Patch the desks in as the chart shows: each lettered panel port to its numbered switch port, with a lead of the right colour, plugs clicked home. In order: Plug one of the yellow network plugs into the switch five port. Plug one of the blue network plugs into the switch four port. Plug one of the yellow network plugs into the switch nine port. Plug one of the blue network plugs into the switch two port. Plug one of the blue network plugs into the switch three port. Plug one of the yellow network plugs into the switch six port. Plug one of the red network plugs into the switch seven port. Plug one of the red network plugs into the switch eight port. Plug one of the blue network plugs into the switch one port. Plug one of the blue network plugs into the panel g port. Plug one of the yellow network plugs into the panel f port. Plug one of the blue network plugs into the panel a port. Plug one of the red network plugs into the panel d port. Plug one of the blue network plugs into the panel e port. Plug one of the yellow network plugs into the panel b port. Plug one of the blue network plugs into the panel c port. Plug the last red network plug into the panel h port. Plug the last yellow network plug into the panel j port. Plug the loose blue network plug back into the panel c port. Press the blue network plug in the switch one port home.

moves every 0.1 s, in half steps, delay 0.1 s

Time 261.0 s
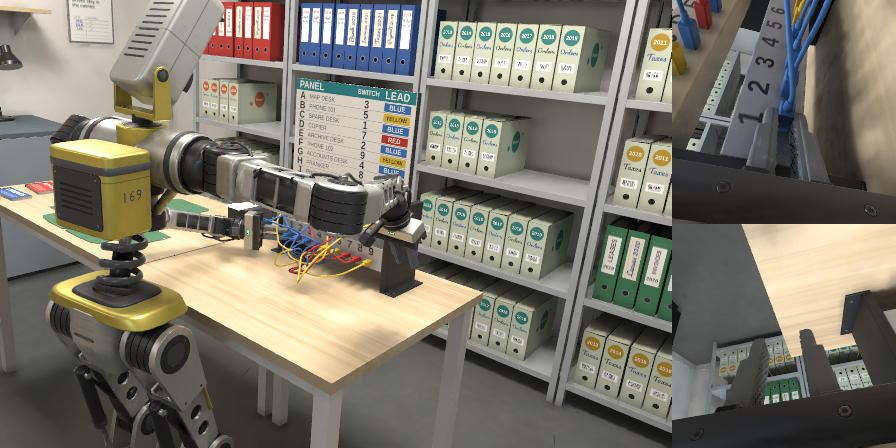C518 R545624561532587538423500564029e502569473 L468648669599500484500600500023e366623630

hold
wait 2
L498500500
L482500502
L460500503500500500514
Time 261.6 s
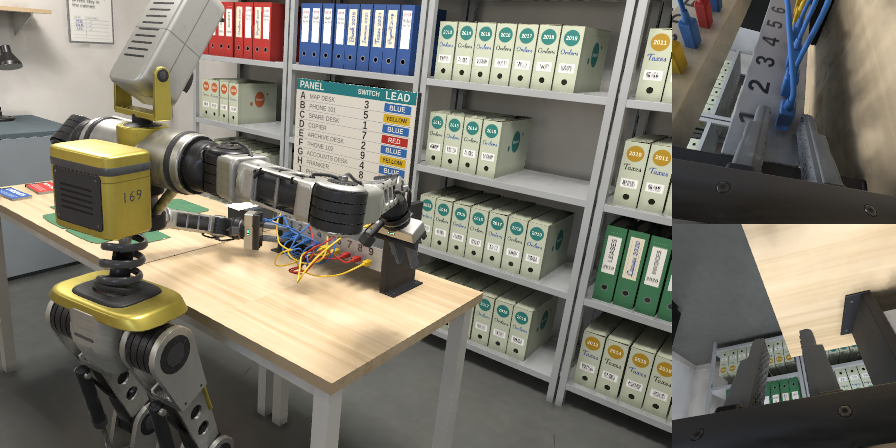C518 R545624561532587538423500564029e501569473 L468648670599500484500600500026e366623630

L444498505500500502500
L436494504503504506500
L424486504512510513500
L413478501521518520500e409466532
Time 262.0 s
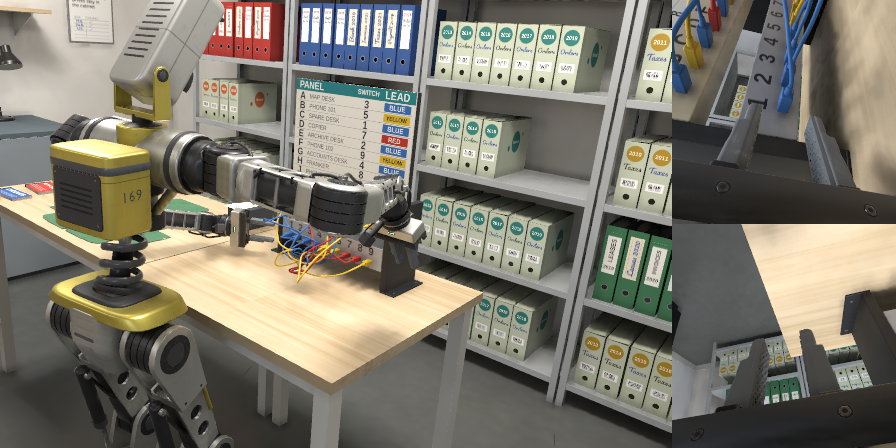C518 R545624561532587538423500564029e501569473 L456647670598504483497600502040e355624631

L405472500525522525500e406448538
L401468501528524527500
L401468501530524528500
L405468502532524526500
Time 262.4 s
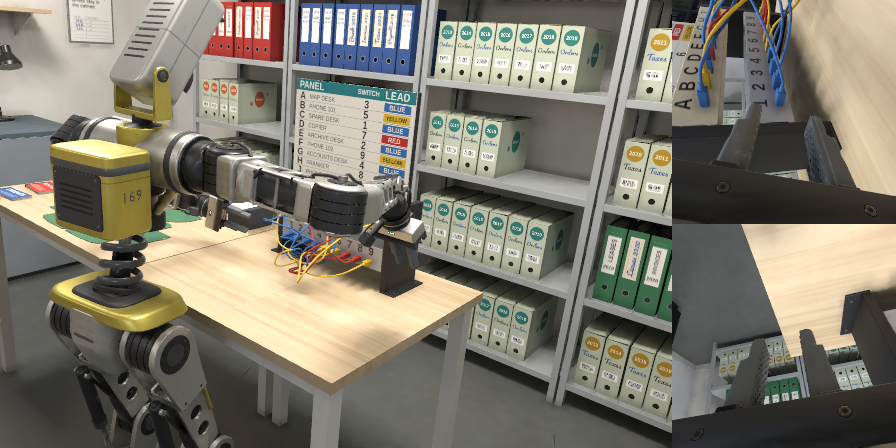C518 R545624561532587538423500564029e501569473 L435641671592526471480595523040e335615637

L422474502527520519500
L444482501518514514500
L472490502509508507500
hold
